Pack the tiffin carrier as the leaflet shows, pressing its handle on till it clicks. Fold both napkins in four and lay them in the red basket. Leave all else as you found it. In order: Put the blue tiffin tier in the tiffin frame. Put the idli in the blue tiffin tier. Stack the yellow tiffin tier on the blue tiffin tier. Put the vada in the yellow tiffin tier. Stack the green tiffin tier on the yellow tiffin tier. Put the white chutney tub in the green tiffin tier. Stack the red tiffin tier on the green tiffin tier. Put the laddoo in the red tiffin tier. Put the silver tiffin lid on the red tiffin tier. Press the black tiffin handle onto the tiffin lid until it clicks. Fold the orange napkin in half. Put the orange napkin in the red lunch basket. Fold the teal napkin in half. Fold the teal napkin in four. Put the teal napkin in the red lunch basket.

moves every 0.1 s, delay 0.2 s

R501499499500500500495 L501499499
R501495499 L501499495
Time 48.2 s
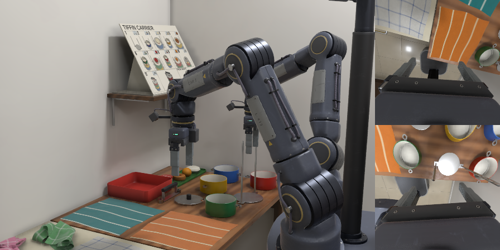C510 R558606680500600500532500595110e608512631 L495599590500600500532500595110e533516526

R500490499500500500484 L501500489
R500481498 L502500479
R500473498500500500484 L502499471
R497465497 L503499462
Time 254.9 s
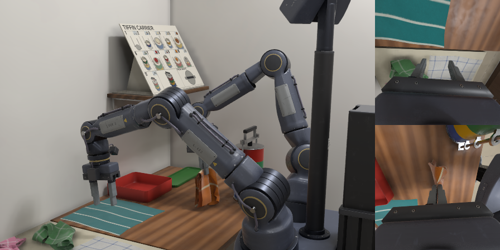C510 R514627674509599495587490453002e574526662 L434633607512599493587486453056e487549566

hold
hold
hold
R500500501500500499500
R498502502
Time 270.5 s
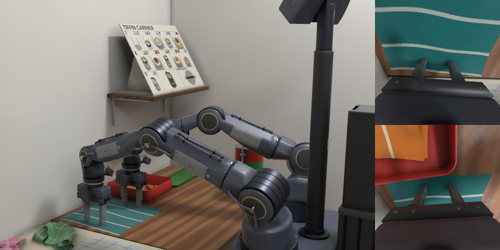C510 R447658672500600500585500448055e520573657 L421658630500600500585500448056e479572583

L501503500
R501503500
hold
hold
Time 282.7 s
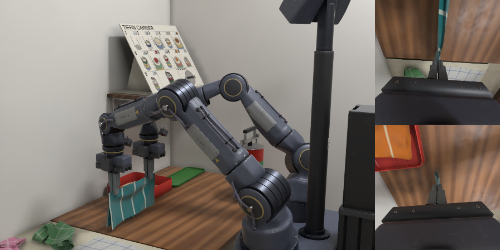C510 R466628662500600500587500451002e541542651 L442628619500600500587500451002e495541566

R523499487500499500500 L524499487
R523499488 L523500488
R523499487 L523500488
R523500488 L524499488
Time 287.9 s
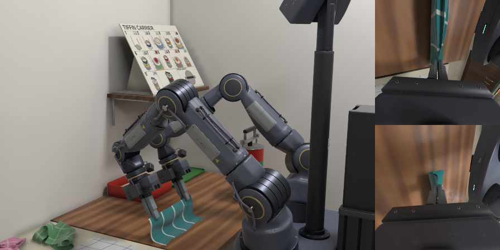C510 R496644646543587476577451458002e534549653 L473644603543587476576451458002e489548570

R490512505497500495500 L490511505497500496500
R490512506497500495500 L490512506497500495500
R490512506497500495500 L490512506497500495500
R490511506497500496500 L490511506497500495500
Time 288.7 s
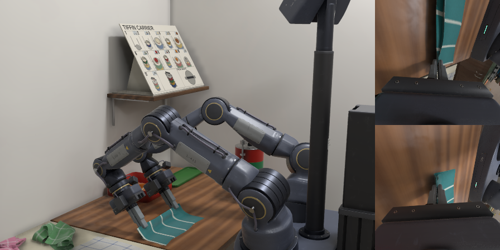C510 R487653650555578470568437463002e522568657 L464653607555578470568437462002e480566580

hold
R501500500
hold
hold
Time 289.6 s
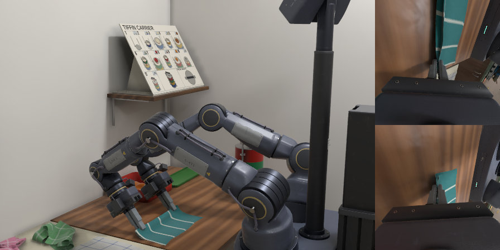C510 R486654651556577469567436463011e521571657 L463654608557576469567435463014e479569581

hold
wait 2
R499499500 L499499501
R497499502 L497498502
R494499504 L494498504
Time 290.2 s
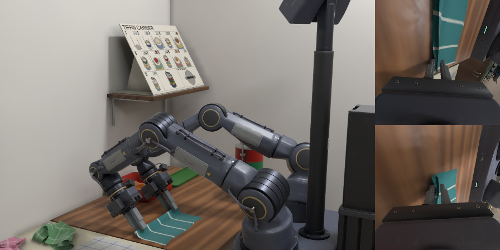C510 R486654651556577469567436463014e521571657 L463655608557576469567435463014e479569581

R492498505 L491497505500500501500
R490497506 L489497506
R488496506 L488495507
R488493507500500501500 L488493507501500501500
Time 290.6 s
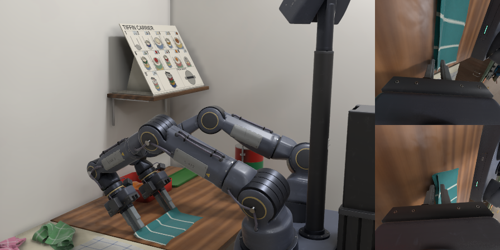C510 R483654653556577469567436463014e519575658 L459654610556577469567436463014e478572582

R490490506501500502500 L489490506501500502500
R492487505502500504500 L491488505502500504500
R493487504502500504500 L493487504502500504500
R494487503502500504500 L494487503502500504500
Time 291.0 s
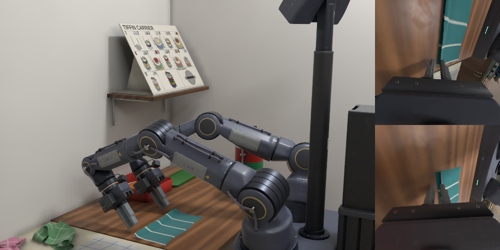C510 R478651656555578470568437463014e519578658 L454651613555578470568437462014e478574584

R496490503 L496489503502500503500
R498492502501500502500 L498492502
R499495501 L499494501501500502500
hold
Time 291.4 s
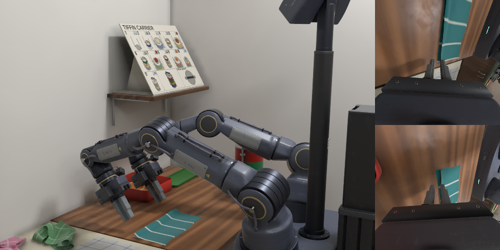C510 R475646657551581472571441461014e519576658 L452646614551581472571442461014e479571583

hold
L501500500
hold
R501499500500500501500
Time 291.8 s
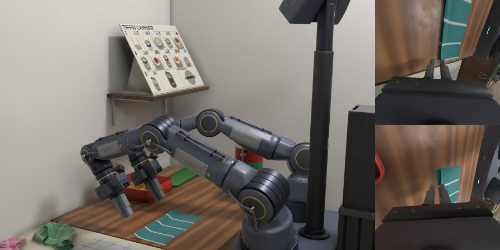C510 R475646657551581472572442461014e519576658 L451645614550582472572443460014e479571583

R502498499500499502500 L501498498
R502496497500496504504 L500496496501500502506
R502494495500493506500 L498494494502500504500
R502491493499491508508 L496492493503500505512
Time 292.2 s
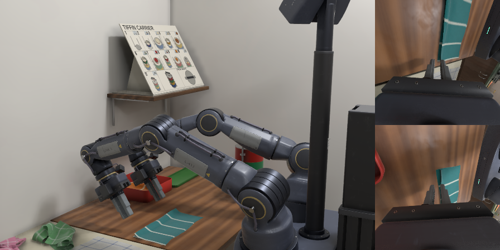C510 R475645657550582472573443462014e520573657 L451645614550582472572443460014e479570582

R502489493499489510500 L495491492503500506500
R502488492498487511512 L495490490504500507518
R502489490498486511500 L495490489504500507500
R502489489498486512503 L495489489504500507506
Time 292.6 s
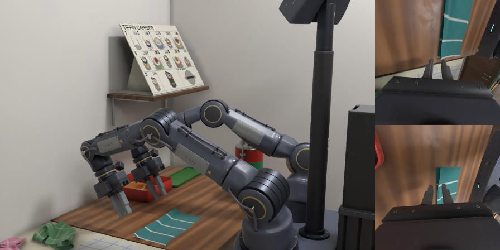C510 R475642654543588478584452473027e524563655 L449642611543587476576450458032e481562578

R503491487499487512500 L496490489504500507500
R504492487499486511504 L496490487504500507508
R505494488499484509500 L498490485504500507500
R504496489499483507503 L499490484504500506508
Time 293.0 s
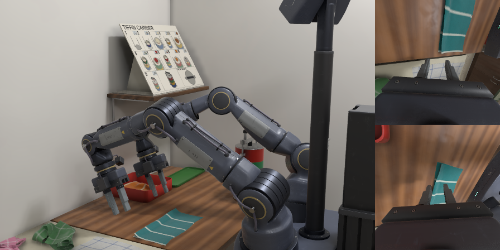C510 R476638650532593483594467492034e531553653 L447638607534592481581461456045e484554571

R504497489499483506500 L500490482503500506500
R505497489500483505503 L501491481503500506508
R505498489500483506500 L503492480503500506500
R506499488500483506504 L504492480503500505509
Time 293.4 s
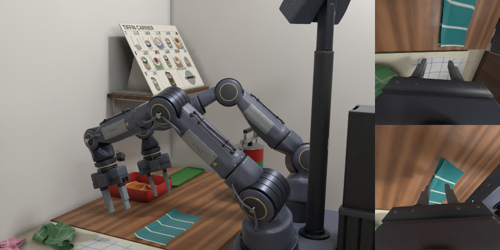C510 R477637645526596489596476516040e535548651 L446635600526595486584470454061e489546563

R506499488499483506500 L504492481502500504500
R506499487499483505503 L503492481502500505508
R506499487499483506500 L503493480502500505500
R506500487500483506503 L503493480503500505508
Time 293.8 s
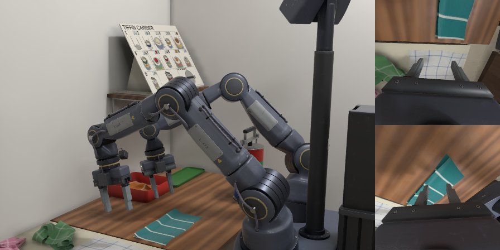C510 R479637640520598494591484539047e538544650 L447632592519598490585478453078e494540555

R505499487500482506500e507494501 L504492480503500505500
R505500486500483505504 L504492480503500505508
R505499487500483506500 L504492481502500505500
R506499487499483506503 L503492480502500505508
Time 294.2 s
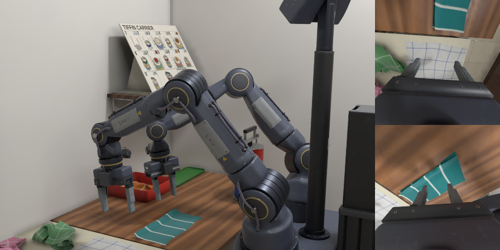C510 R481637634513599498579491560054e542541649 L448629583512599494587486452094e500535547

R506499486499482506500 L504492481503500505500
R506500487500483505500 L504493481503500505505
R505500488500485505500 L503493483502500504500
R504499490500488504503 L503494486501500503500
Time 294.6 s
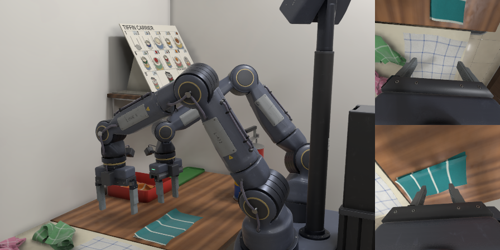C510 R483637629505600499563497578057e545538649 L449626575505600498587494452108e507531540

R503499494499492503500 L502496491501500502500
R503499496499494502500 L502497494501500502500
hold
R502500499
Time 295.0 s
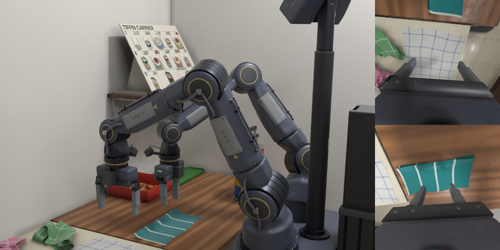C510 R484637625500600499550500587060e547536649 L450625570501600500588499452108e511529537

hold
hold
hold
hold
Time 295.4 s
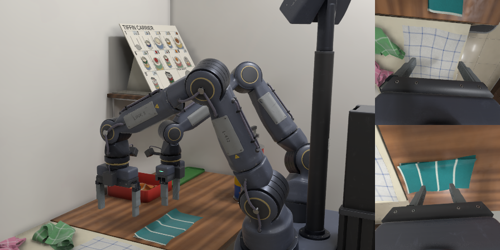C510 R484637625500600499548501588060e547536649 L450624570500600500588500452108e511529536

hold
hold
L502499501
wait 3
R501502501 L501499500
R501505501
R501511501
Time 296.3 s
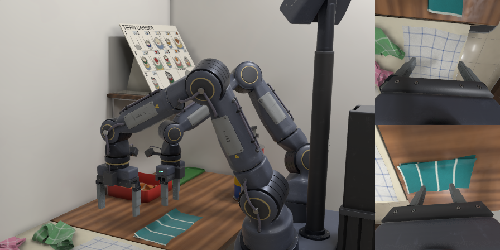C510 R484637625500600499548501588060e547536649 L450624570500600500588500452108e511529536

R500514500501500500500
R500519501
R500520501
R501523501
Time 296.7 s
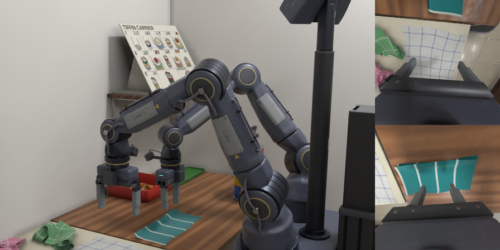C510 R484642625500600500548500588060e544538648 L450624570500600500588500452108e511529536

R501521501
R501519501
R501515501
R501511500
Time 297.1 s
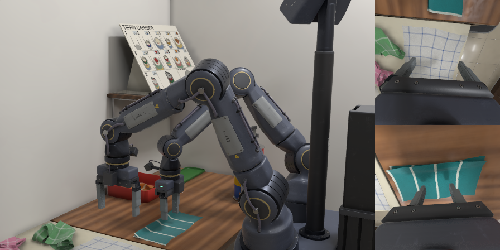C510 R484651625500600500548500588060e539542647 L450624570500600500588500452108e511529536

R501507500
hold
hold
hold
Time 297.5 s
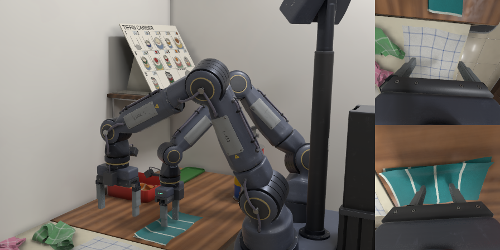C510 R484655625500600500548500588060e538544647 L450624570500600500588500452108e511529536

hold
R501501500
R501502500
R501503501
R501503501
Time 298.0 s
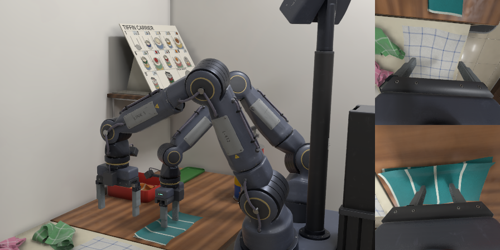C510 R484656625500600500548500588060e537544647 L450624570500600500588500452108e511529536

R501504500
R501504500
R501503500
R501503500
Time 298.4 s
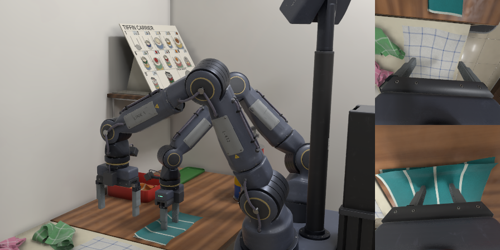C510 R484658625500600500548500588060e537545647 L450624570500600500588500452108e511529536

R501504500
hold
R501503501
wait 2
R501503500500500500496
hold
R501502500500500500496
hold
R501503500
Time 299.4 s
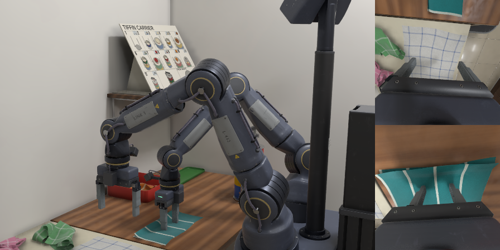C510 R484658625500600500548500588060e536545647 L450624570500600500588500452108e511529536

hold
R502503501500500500495
hold
hold
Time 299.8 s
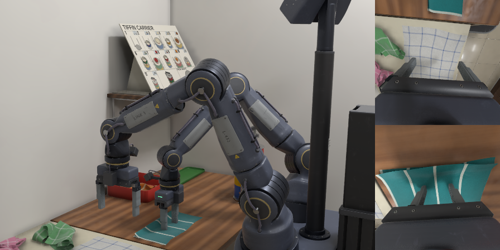C510 R484658625500600500548500588052e536545647 L450624570500600500588500452108e511529536

hold
R502503501500500500496
hold
hold
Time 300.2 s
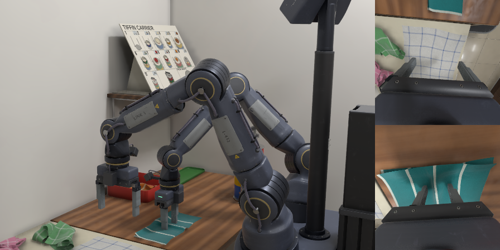C510 R484658625500600500548500588048e536545647 L450624570500600500588500452108e511529536

hold
R502503500500500500495
hold
hold
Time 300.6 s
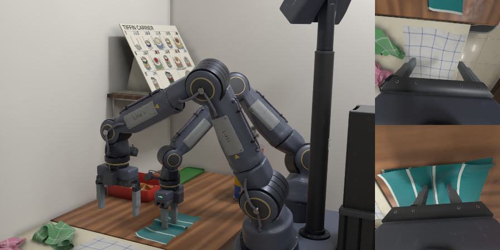C510 R484658625500600500548500588043e536545647 L450624570500600500588500452108e511529536

hold
R502503500500500500495
hold
hold
hold
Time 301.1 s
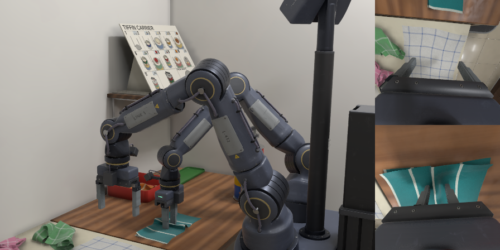C510 R484658625500600500548500588038e537545646 L450624570500600500588500452108e511529536

R502503500500500500496
hold
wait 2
R502503501500500500495
hold
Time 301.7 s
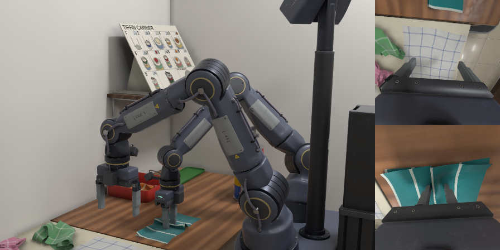C510 R484658625500600500548500588035e537545646 L450624570500600500588500452108e511529536

hold
hold
R502503500500500499496
hold
hold
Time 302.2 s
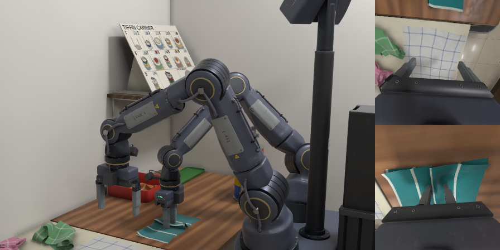C510 R484658625500600500548500588026e536545646 L450624570500600500588500452108e511529536

hold
R502503501500500500495
hold
R502503501
hold
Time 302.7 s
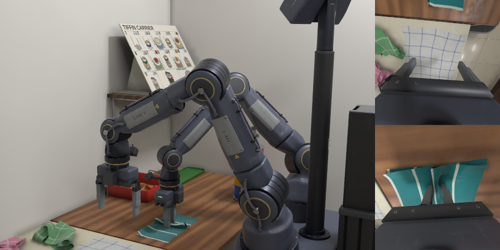C510 R484658625500600500548500588022e536545647 L450624570500600500588500452108e511529536

R502503501500500500495
hold
hold
hold
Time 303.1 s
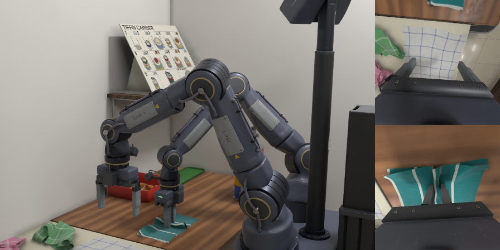C510 R484658625500600500548500588017e536545647 L450624570500600500588500452108e511529536

R502503500500500500495
hold
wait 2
R502503500500500500496
hold
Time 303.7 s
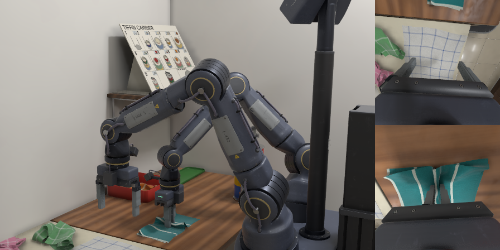C510 R484658625500600500548500588013e537545647 L450624570500600500588500452108e511529536

hold
hold
R502503500500500500496
hold
hold
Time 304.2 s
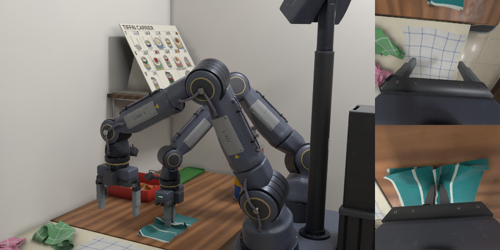C510 R484658625500600500548500588010e537545647 L450624570500600500588500452108e511529536

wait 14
R502502500
R502500500
R502497500500500499495
R502493500
R501489501
R501486500
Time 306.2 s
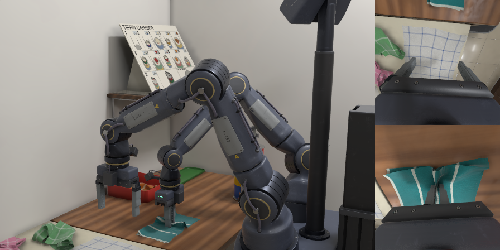C510 R484657625500600500548500588009e537544647 L450624570500600500588500452108e511529536

R501484500
R502484500
R501484501
R501483501
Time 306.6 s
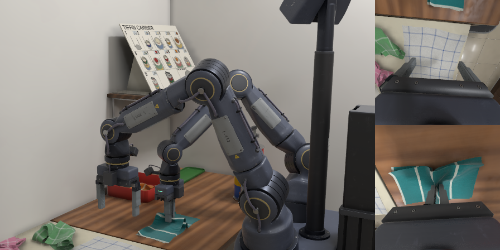C510 R484652625500600500548500588009e540542647 L450624570500600500588500452108e511529536

R501483501
R501483501
R501484500
R501483500
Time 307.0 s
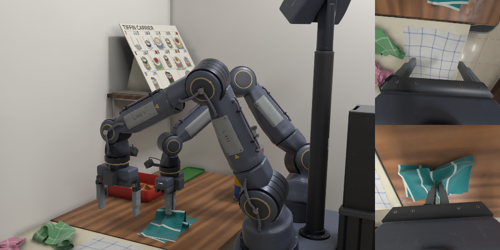C510 R484645626500600500548500588009e543539648 L450624570500600500588500452108e511529536

R501483500
R502484500
R502484500
R502484501
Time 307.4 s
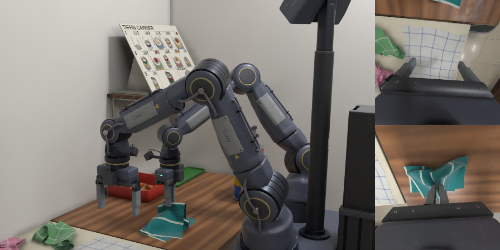C510 R484638626500600500548500587009e546537648 L450624570500600500588500452108e511529536

R501483501
R501483500
R501485500
R501487500
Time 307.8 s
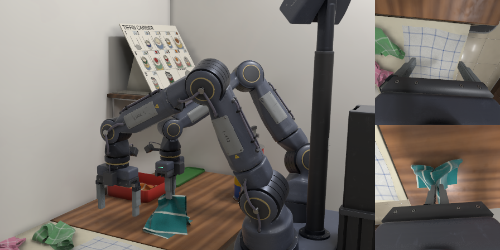C510 R484632626500600500548500587009e549535649 L450624570500600500588500452108e511529536

R501489501
R501491500
R502493500
R502496500
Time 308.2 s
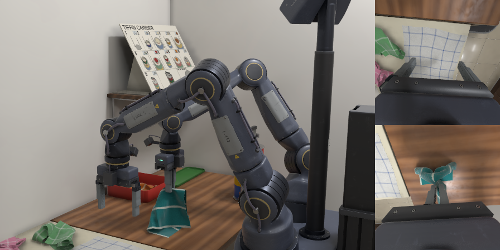C510 R484627626500600500548500588009e551533649 L450624570500600500588500452108e511529536

hold
R501499501
hold
hold
hold
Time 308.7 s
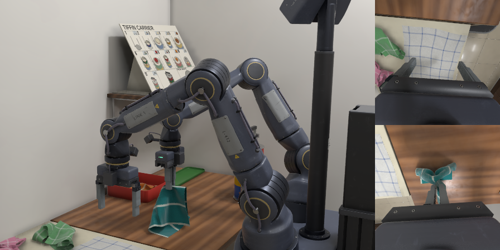C510 R484625626500600500548500588009e551533649 L450624570500600500588500452108e511529536

hold
R499500501
R497501502
R494502504
R491503506
R488504508
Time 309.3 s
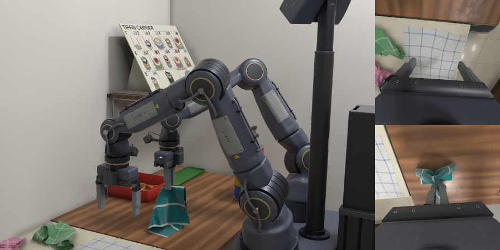C510 R483626626501600500548499588009e550534649 L450624570500600500588500452108e511529536

R486505508
R486505508500499501500
R486506508
R487508508
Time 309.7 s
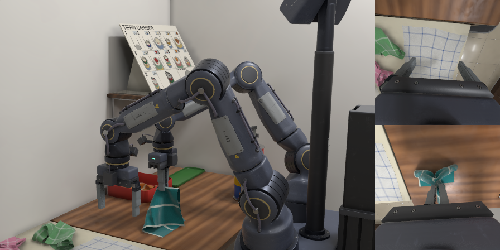C510 R477628630500600500548500588009e546537649 L450624570500600500588500452108e511529536

R487509508
R488510508
R488510507
R489511507
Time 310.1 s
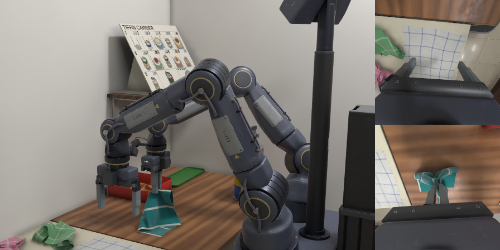C510 R471632633500600500548500588009e541541650 L450624570500600500588500452108e511529536

R489512507
R490512507
R490513506
R491514506
